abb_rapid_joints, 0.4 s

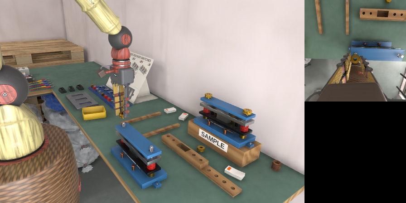R joints -18 -16 40 115 0 40 -3, 384 116 188, 0 0 -100, 36 -93 0, 30. Torso joints 301. Base. Camera 248 -696 570, 28 88 -38, 96 -29 2
MoveAbsJ [-17.9,-16.1,40.4,115.1,0.1,40.2,-3.4], vmax, fine, tool0;
g_MoveTo 30.0;
Set_torso [301.2];
Set_base [0.0,0.0,0.0];

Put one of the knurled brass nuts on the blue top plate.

MoveAbsJ [-17.7,-14.1,42.2,114.8,0.3,37.0,-31.9], vmax, fine, tool0;
g_MoveTo 19.6;
Set_base [0.1,0.0,0.0];
